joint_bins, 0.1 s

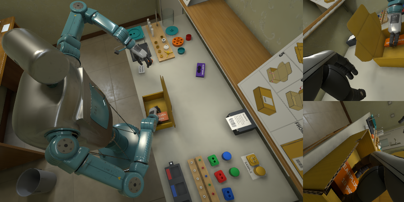R joints 50 36 -78 106 44 -42 -26, 431 -42 31, 41 0 -91, 0 100 0, 55, tips 16 10 124, 21 80 125, 4 80 125. L joints 123 80 -132 129 73 -31 15, 421 259 203, 11 -9 -99, -76 64 -14, 37, tips 15 -21 124, 22 -72 125, 5 -72 125. Torso joints 341. Base. Camera 424 -427 993, -2 47 -88, 97 -20 -13

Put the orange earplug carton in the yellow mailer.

128 128 128 127 128 129 127 105 128 128 128 128 128 128 128 128 128 128 128 128 128 128 128 128 97 128 128 128 128 128 128 128 128 128 128 128 128 128
